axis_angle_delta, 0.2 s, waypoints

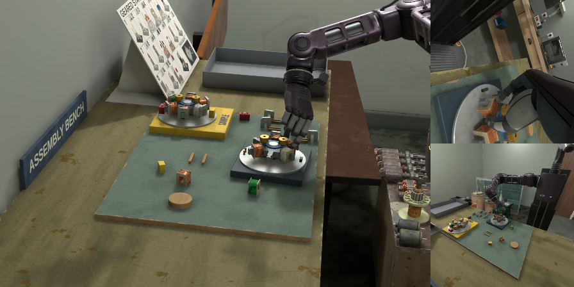R 384 -291 76, 31 16 -94, -47 88 0, 19, tips 13 17 105, 13 62 106, 6 37 61, -9 34 53, -18 32 48. Base. Camera 245 1136 734, 19 -88 -43, -97 -22 3

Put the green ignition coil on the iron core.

position: 0.7 1.6 2.4; rotation: -0.34 0.67 -0.66 5.9; gripper: 1.9; thumb: -0.1 0.0 0.0; middle: 0.0 0.0 0.1; ring: 0.0 0.0 0.1; little: 0.0 0.0 0.0
base: 0.0 0.0 0.0
